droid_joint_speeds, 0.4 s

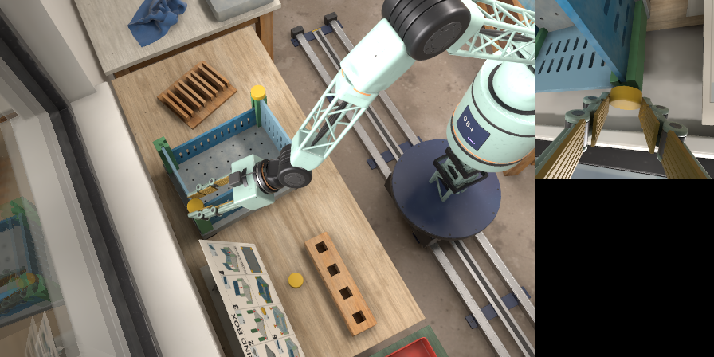R joints 0 49 104 33 -31 -17, 1060 -96 258, 76 -28 -58, 35 94 0, 47. Torso joints 220. Camera 1060 443 1545, -15 -37 -92, -90 43 -3

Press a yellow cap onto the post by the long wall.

[0.00, 0.05, -0.02, 0.00, -0.01, -0.01, 0.79, 0.000]
